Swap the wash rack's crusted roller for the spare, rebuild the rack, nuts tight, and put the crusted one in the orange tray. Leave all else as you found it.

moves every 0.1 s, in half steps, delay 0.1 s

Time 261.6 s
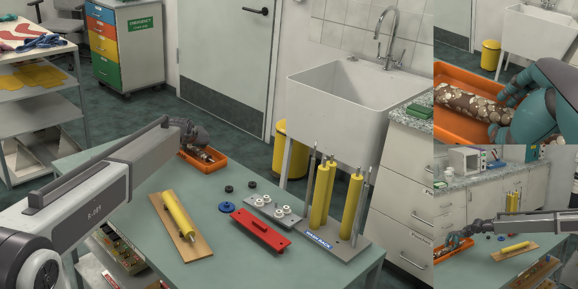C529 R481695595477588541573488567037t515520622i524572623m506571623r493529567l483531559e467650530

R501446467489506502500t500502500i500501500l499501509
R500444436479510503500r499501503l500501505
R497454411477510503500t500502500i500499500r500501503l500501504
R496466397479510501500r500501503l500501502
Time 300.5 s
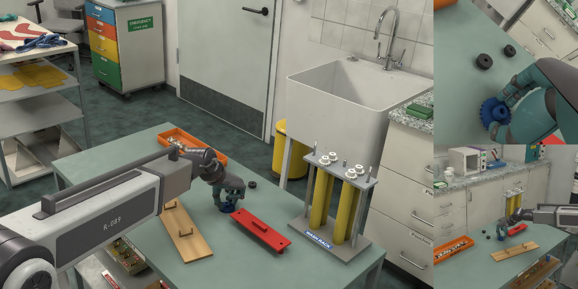C529 R510699512500600500577500564030t515525622i524570623m506570623r492531578l482533570e479644471

Rt500502500i500495500m500498500
Rt500505500i500492499m500495500
Rt500505500i500492499m500495500
Rt500505500i500494499m500495500
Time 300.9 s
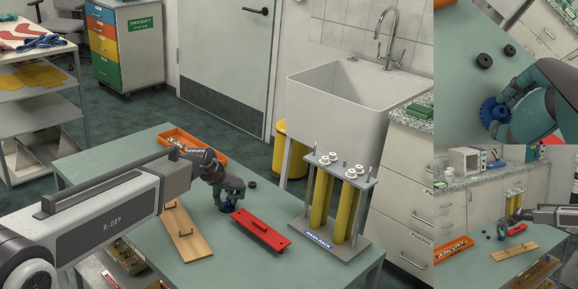C529 R510699512500600500577500564021t515528622i524563623m506566623r492531578l482533570e479644471

Rt500499500m500495500
Ri500502501m500495500
Rm500495500
Rm500494500
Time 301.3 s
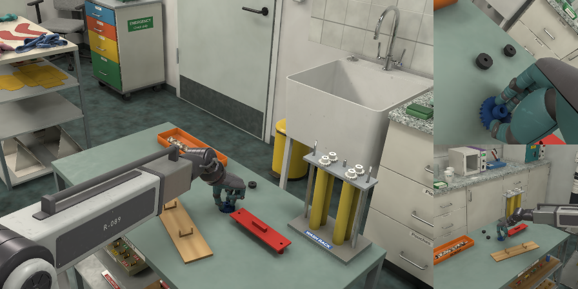C529 R510699512500600500577500564020t515527622i524563623m506561623r492531578l482533570e479644471

Rt500504499i499498500m500498499
Rt501510497i499495499m500497498r500500498l501499499
Rt501515495i499492498m500495496r500499496l501499496
Rt501515495i499492498m500494497r500499496l502499496
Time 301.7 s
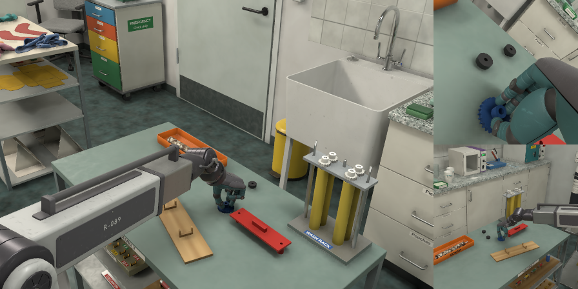C529 R510699512500600500577500564011t516533621i523561622m506557622r492531577l482532569e479644471

R502496498t500507498i499495499m500497499r500499496l502500496
R500486498r500499496l502500496
R500478498r500499496l501499496
R502476498t501507498r500499496l501499496
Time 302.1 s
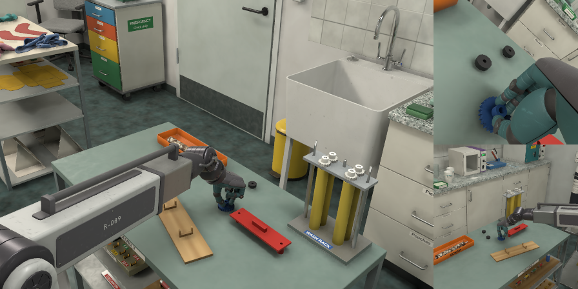C529 R510696512500600500577500564010t515533621i523560622m506557622r492529572l483531562e479642471

R502476500i500496499r500499496l500499496
R502484500r500499496
Rr500499496l500500497
Rt501509498i499495499m499495499r500500496
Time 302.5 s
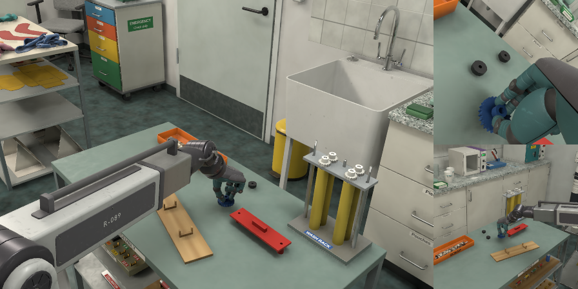C529 R510694512500600500577500564010t515534621i524560622m506557622r492528568l483530559e479639471

hold
R502498498
R505486495t502510497i499495499m500496498r500500497
R508470490
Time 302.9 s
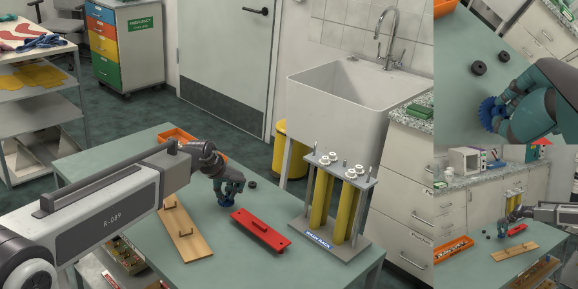C529 R510692512500600500577500564009t515534621i524560622m506556622r492529566l483531557e479638471

R521440478
R536416467
R546406459
R552406458500500498500t501511496i499494498m500496498
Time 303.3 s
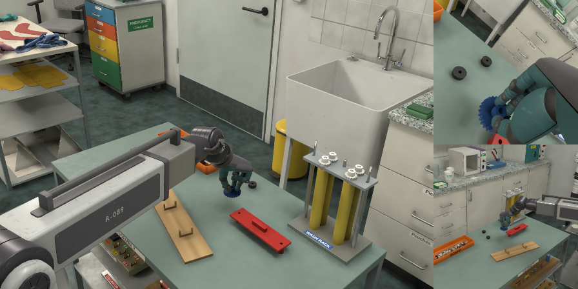C529 R518674505500600500577500564009t516534621i524560622m506556622r492528565l483531557e484625465

R558408460t501513495i499493498m500495498
R564414463500500500500t501514495i499492498m500494498
R571416465
R575420466
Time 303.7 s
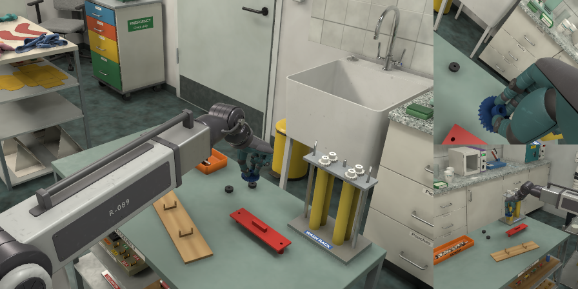C529 R531655497500600501577500564008t515534621i524559622m506556623r492528565l483531557e494609458

R579424466t502513495i498492498
R585428468
R590434471
R594440472
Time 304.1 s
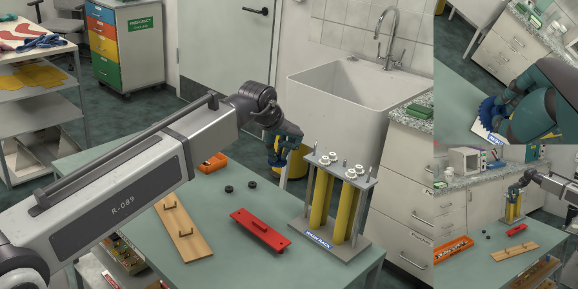C529 R546642491500600501577500564008t515534621i524559622m506556623r492528565l483531557e510596453

R598446475
R601452478
R609462481
R608474483
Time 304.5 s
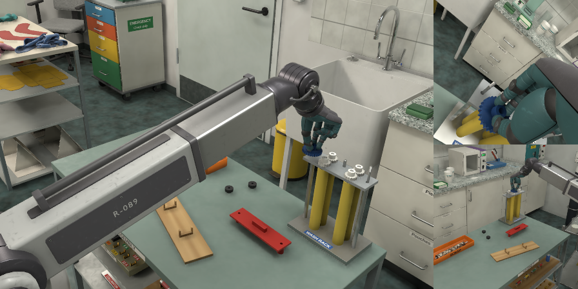C529 R571631485500600500577500564008t515534621i524559622m506556623r492528565l483531557e530587451

R593496488
R571516493
R542522497
R515518497
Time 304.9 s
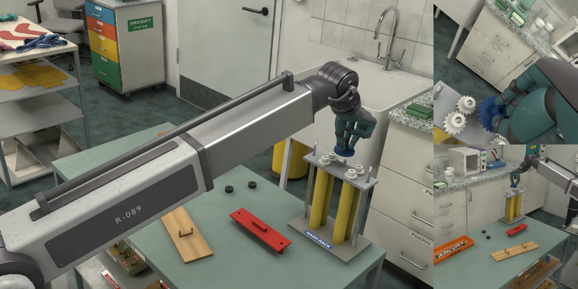C529 R583634484500600500577500564008t515534621i524559622m506556623r492528565l483531557e544588450

R500510498t502512496i498494498m500495497l501501500
R498502500500500498500t502510497i499495499m500496498
R500500500
hold
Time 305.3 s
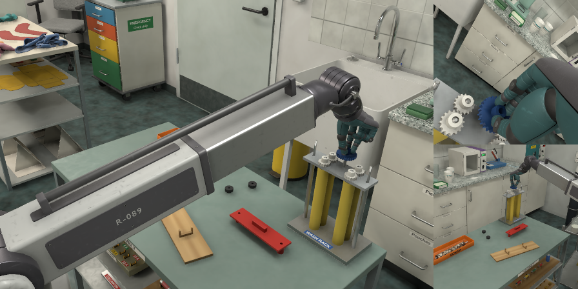C529 R583635484501600501577499564009t516533622i524559622m506556622r492528564l483531556e544589450

Rl500500501
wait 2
R502504498498500500500
R502508500494500499500
R500510500495500497500
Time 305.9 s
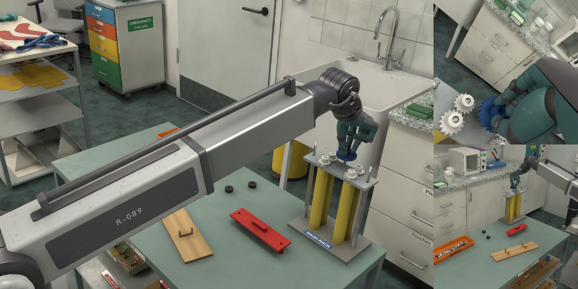C529 R583636484501600499577500564009t516533622i524559622m506556622r492528564l483531556e543590451

R500508500495502497500
hold
R502502498
hold
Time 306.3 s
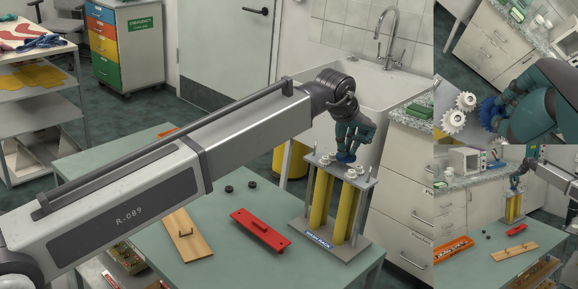C529 R583637484502600496577501563009t516533622i524559622m506556622r492528564l483531556e543591452

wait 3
R500504498
R500508498
R502510498
R502510498
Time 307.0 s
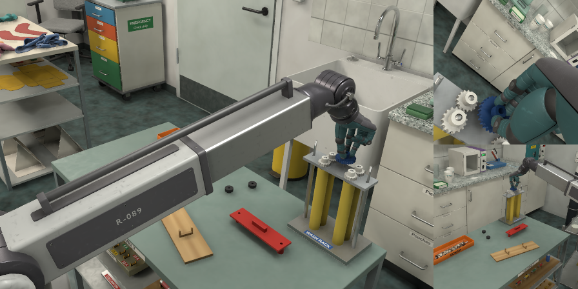C529 R583638484502600496577501563009t516533622i524559622m506556622r492528564l483531556e542592452

R502510498
R500512498
R500512498
R502510498
